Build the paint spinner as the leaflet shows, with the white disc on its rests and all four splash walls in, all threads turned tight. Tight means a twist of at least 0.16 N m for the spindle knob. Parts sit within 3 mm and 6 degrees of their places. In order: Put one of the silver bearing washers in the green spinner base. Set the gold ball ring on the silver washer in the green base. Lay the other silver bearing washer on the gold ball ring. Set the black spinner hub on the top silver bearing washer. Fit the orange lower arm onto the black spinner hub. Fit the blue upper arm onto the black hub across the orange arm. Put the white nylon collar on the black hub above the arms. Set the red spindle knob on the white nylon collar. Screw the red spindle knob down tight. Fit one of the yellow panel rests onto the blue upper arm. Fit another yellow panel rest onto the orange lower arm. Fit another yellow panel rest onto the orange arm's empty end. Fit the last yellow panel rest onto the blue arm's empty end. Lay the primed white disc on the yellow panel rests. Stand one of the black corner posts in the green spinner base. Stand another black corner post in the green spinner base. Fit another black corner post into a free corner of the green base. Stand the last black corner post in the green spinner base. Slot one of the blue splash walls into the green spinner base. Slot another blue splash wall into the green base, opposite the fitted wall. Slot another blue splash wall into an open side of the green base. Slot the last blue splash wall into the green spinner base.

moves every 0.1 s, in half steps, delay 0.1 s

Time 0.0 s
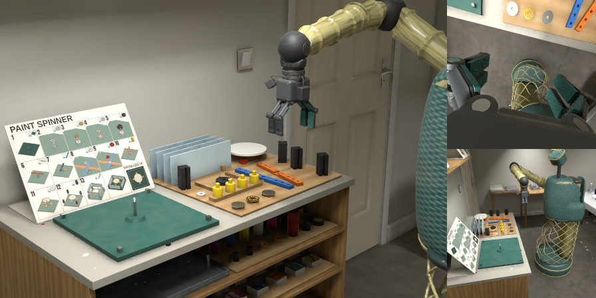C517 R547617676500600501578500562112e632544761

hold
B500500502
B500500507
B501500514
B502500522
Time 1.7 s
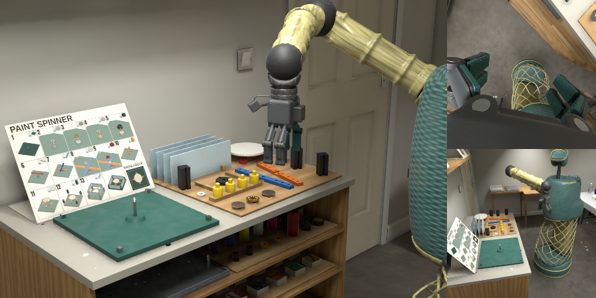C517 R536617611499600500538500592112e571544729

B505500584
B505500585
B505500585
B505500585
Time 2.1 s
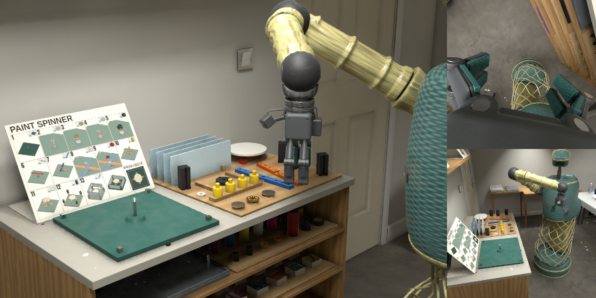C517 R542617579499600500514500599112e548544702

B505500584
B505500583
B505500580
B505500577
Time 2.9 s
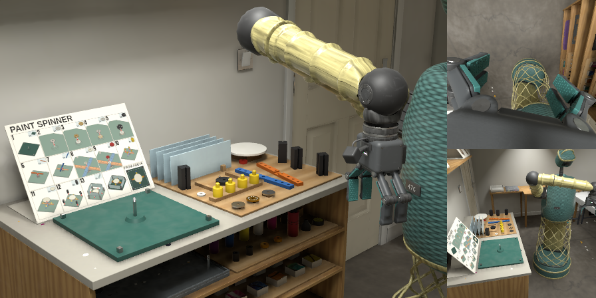C517 R574617527499600500468500595112e524544639

B503500553
R498500502 B503500547
B503500541
B502500535
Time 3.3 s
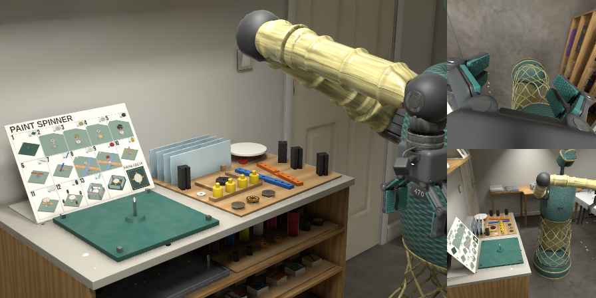C517 R590617514499600500454500589112e522544615

B502500527
B502500520
B501500513
R498500502
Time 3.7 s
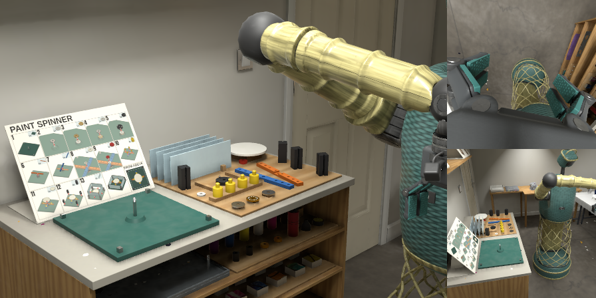C517 R598617509499600500447500585112e523544603

R498500502 B505500501
B514500499
B524500500
B534500501
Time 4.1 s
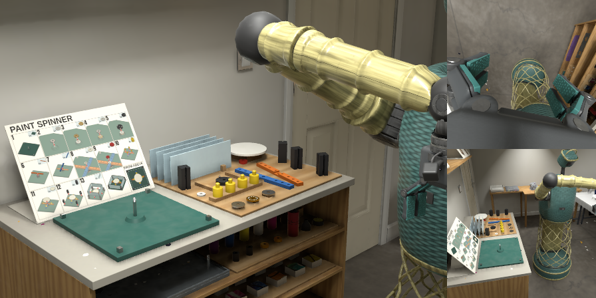C517 R595617507499600499447500585112e521544601

B544500501
B551500501
B557500501
B562500500
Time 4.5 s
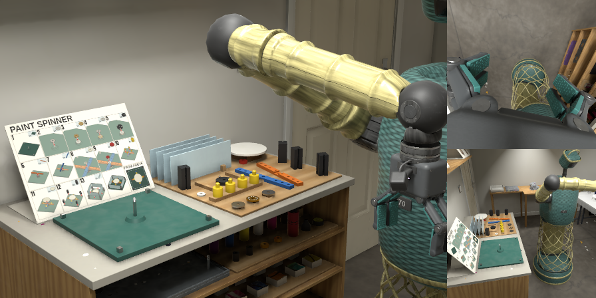C517 R578617496499600500447500585112e506544591

R500500498 B565500500
B566500500
B564500500
B560500500
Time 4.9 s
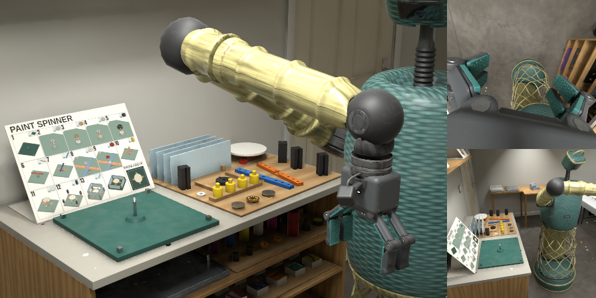C517 R554617481499600500447500585112e483544576

B555500500
B548500499
B540500499
B531500500
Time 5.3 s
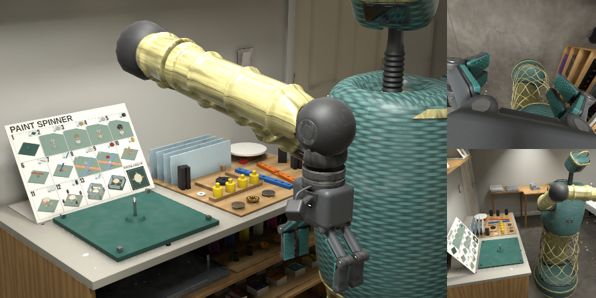C517 R535617469500600500447500585112e463544564

B520500500
B509500500
B502500496
B500500490
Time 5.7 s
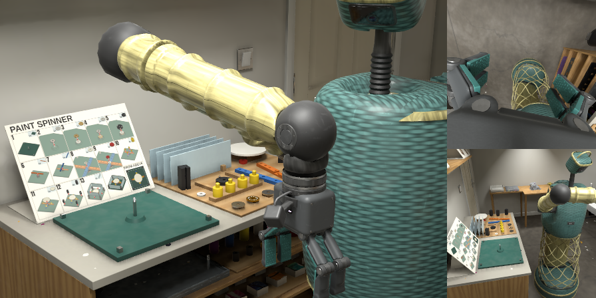C517 R530617465500600500447500585112e455545559

B500500482
B501500475
R498500502 B501500468
B501500462
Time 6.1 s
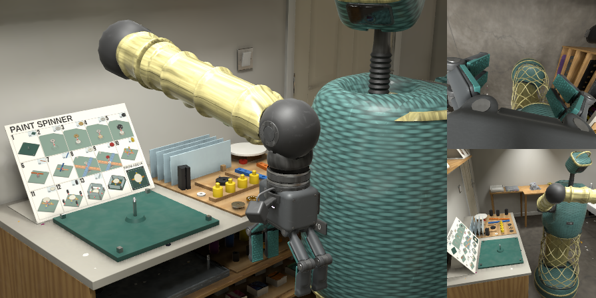C517 R522617469499600500452500588112e454544565

B502500456
B503500450
R498500500 B503500445
B503500439
